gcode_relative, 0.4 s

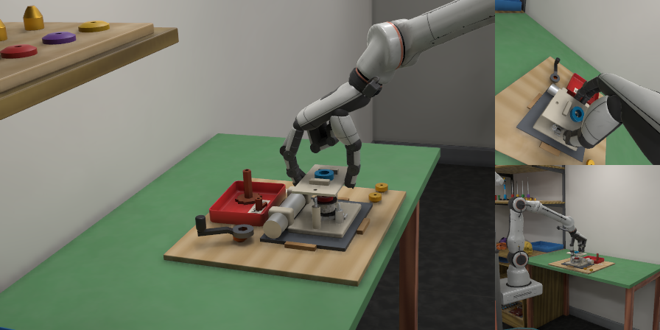R 586 2 115, -1 1 -100, 98 19 -1, 81, tips 21 15 177, 33 117 178, 9 117 178, -15 60 80, -31 60 72. Base. Camera -66 1254 659, 52 -78 -34, -84 -53 -6

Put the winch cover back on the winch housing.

G91 G1 X0.1 Y-0.3 Z-6.4 A0.2 B0.2 C0.0 S65.9
